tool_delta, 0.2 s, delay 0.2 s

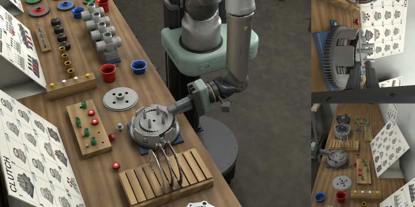R 5 945 976, -91 21 -35, -19 -98 -8, 9. Base. Camera 1024, -3 68 73, 100 5 0

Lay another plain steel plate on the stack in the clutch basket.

R502516474516504504501 B500500500
